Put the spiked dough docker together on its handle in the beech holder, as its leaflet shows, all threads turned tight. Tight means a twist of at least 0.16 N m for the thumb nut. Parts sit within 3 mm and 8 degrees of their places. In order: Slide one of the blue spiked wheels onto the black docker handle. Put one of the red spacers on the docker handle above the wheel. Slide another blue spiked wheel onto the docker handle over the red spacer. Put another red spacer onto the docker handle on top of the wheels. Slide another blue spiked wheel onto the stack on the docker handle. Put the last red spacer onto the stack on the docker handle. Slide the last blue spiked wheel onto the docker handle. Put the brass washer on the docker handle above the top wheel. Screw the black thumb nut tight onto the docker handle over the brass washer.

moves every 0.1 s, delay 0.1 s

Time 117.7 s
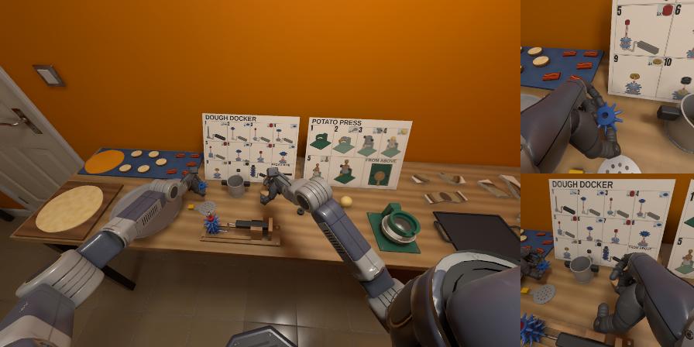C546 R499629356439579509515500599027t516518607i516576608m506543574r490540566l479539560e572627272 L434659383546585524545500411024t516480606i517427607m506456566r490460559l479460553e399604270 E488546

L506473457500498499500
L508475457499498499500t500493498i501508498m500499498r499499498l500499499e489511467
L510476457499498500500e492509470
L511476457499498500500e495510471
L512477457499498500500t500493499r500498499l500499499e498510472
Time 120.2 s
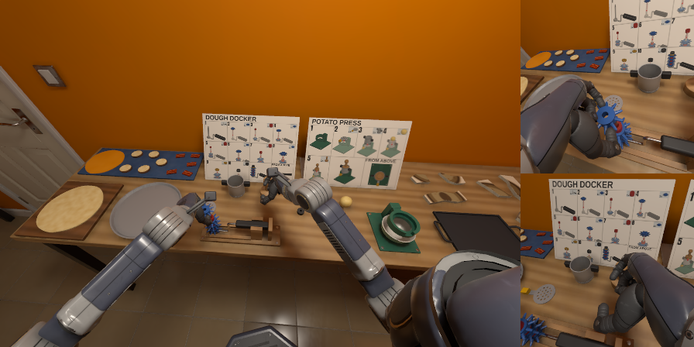C546 R499630356439579509515500599027t516518607i516576608m506543574r490540566l479539560e572627272 L454636340530592525552506415024t517479606i517427608m506455566r490458558l479459553e400616251 E488546

L503502501
L501502500
L500503499
L500505498e499500500
L500506498
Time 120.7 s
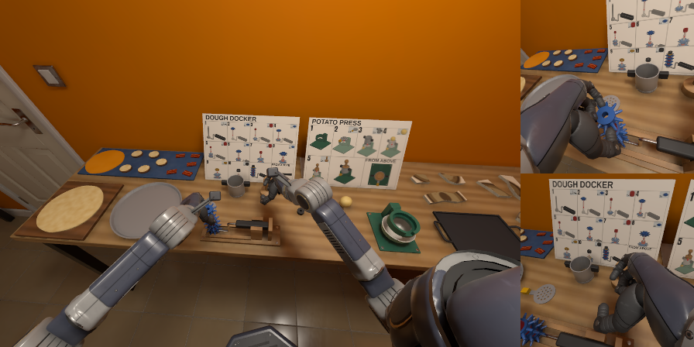C546 R499630356439579509515500599027t516518607i516576608m506543574r490540566l479539560e572627272 L455637340531592525552506415024t517479606i517427608m506455566r490458558l479459553e400617251 E488546

L500507499
L500508499
L500511499
L501513499
L500510499
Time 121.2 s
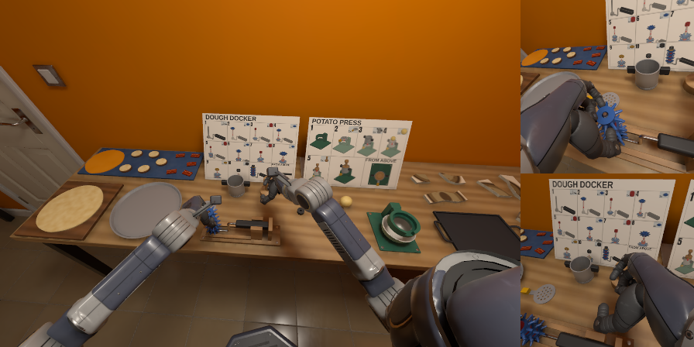C546 R499629356439579509515500599027t516518607i516576608m506543574r490540566l479539560e572627273 L455643340531592525552506415024t517479606i517427608m506455566r490458558l479459553e402618248 E488546

L500505499
L500502499
hold
hold
R506504504500502499500 Lr500500501l500500501
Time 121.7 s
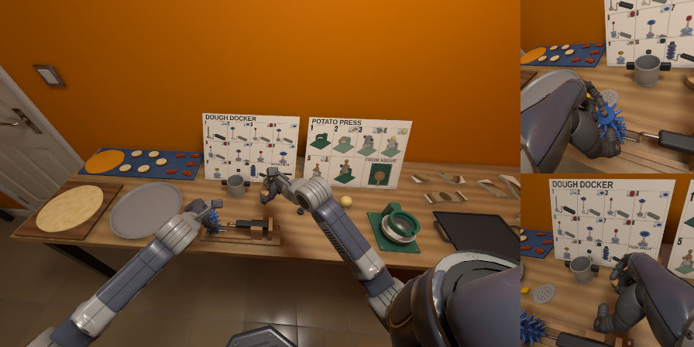C546 R499629356439579509515500599027t516518607i516576608m506543574r490540566l479539560e572627273 L455645340531592525552506415024t517479606i517427608m506455566r490458558l479459553e402619247 E488546

R513509510500505498500 Lt500499500i500502499m500501502r500500502
R520513516500509497500 Lt499502500i499499499m500501505r500500504l501502503
R525516520499512496500 Lt498504501i499496500m500500506r500501503l501503504
R525518521498513495500 Li499496500m500500506l500501505
R524519521498514494500e501496510 L500498499t499503500i500496500r500500502l500500504
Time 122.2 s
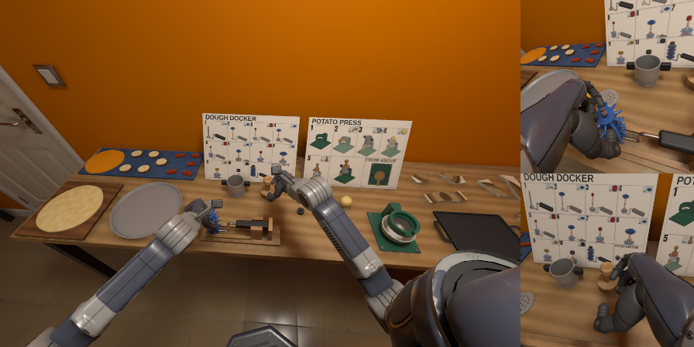C546 R510637366447583517532501595027t516518607i516576608m506543574r490540566l479539560e571627273 L455645340531592525552506415028t515483607i516423608m506456572r490459562l479461557e402619247 E488546

R524518520498515494500e501495512 L498493498t501501500i500498500r500500502l500500502
R523518519498515494500 L495489495r500500502l500500501
R523518519498515494500 L486486490500499500500t501500500i500501500r500500502e490495493
R523519519497515495500 L477484485501498499500r500500502e486494483
R523521519497515495500 L467486483501497497500
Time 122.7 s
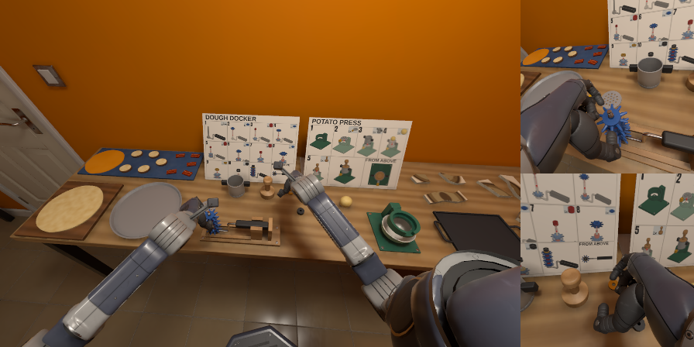C546 R522647377461588526555500584027t516518607i516576608m506543574r490540566l479539560e571625279 L451640338530592525553506415030t516484607i516422607m506456574r490459565l478461559e398617243 E488546

R522523519497515495500 L460489482502495495500r500501501
R520523516497512496500 L457490482502493494500e492496457
R516520513498508497500 L457492482503492494500e493493459
R510517508499505498500 L456493483503492494500e495492459
R505513503 L456492484503492493500e498491461
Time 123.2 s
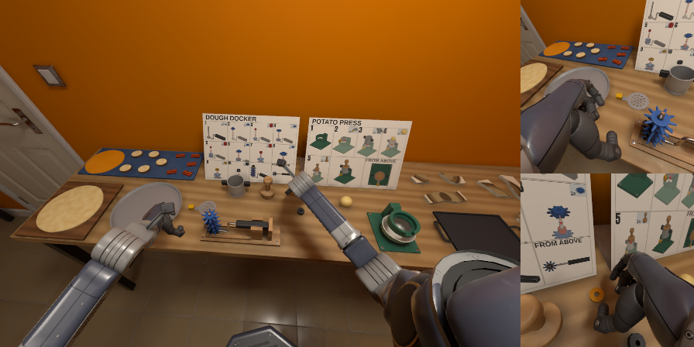C546 R533661387474592528572500569027t516518607i516576608m506543574r490540566l479539560e569622286 L426634328536586535565504424030t516484607i516423607m506456574r490460566l478461560e394614220 E488546

R502506500 L456492484504492493500e499489464
L457493483504492494500e499488466
L460494485503493495500
L465494487502495496500
L472495490502497498500
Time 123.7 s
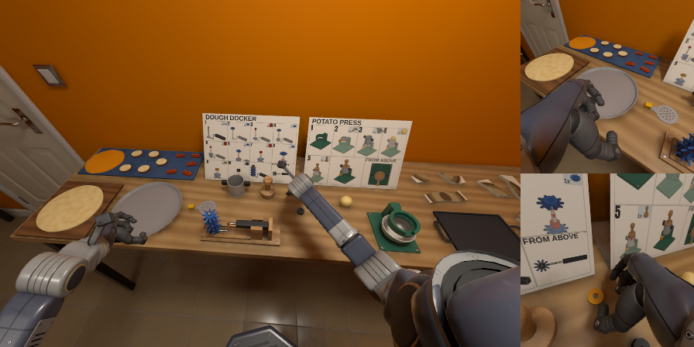C546 R534662387474592528572500569027t516518607i516576608m506543574r490540566l479539560e569622287 L405630321540580545574501433030t516484607i516423607m506456574r490460566l478461560e394608202 E488546

L479496492
R501500499 L489498495
L497499498
hold
hold
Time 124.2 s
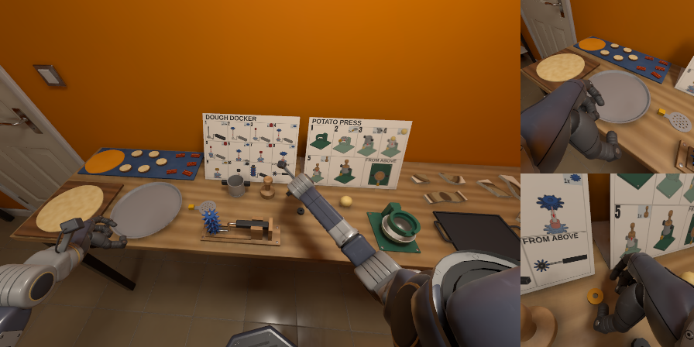C546 R534662387474592528572500569027t516518607i516576608m506543574r490540566l479539560e569622286 L397629318540579546575501434030t516484607i516423607m506456574r490460566l478461560e393605199 E488546

hold
hold
L502500499
hold
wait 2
R498507503
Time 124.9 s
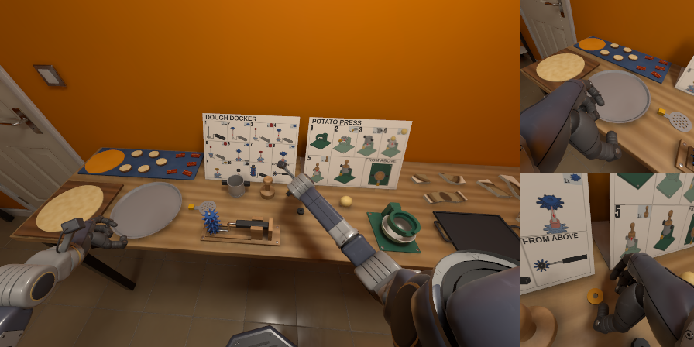C546 R534663387474592528572500569027t516518607i516576608m506543574r490540566l479539560e569622286 L398629318540579546575501434030t516484607i516423607m506456574r490460566l478461560e394605199 E488546

R495515506
R494519506
R495519505500501501500
R497514503e498497506
R499508501 L501499499
